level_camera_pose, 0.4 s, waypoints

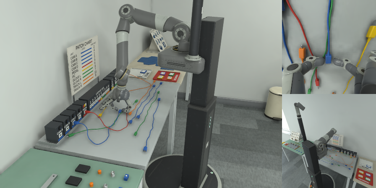R -133 809 1586, -8 99 13, -98 -11 17, 23, tips 0 -24 158, 30 123 159, 0 22 160, -30 125 157. Base. Camera 820, 0 40 92, 100 -1 0
R467702646492599513402489517023t500500500i500500500m500500500r500500500 B500500500

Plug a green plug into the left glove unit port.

R467702646492599513402489517000t500506500i500502498m500491500
